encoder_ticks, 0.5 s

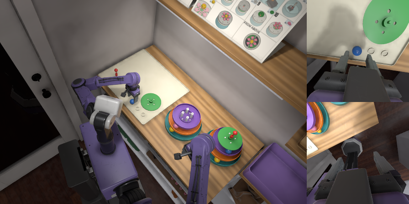R joints 152 52 68 109 2 -133 104, 370 -206 366, 0 0 -100, 0 -100 0, 94. L joints 148 115 37 135 -53 -135 94, 334 390 76, 1 0 -100, 27 -96 1, 54. Torso joints 742. Base. Camera 5 -383 1367, 29 45 -84, 90 -43 8
3778,2639,2817,3292,2076,540,3236,94,3737,3359,2474,3579,1442,511,3116,54,742,0,0,2048

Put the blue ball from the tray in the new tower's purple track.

3777,2640,2817,3293,2074,542,3235,94,3741,3378,2445,3574,1408,515,3096,54,742,0,0,2048
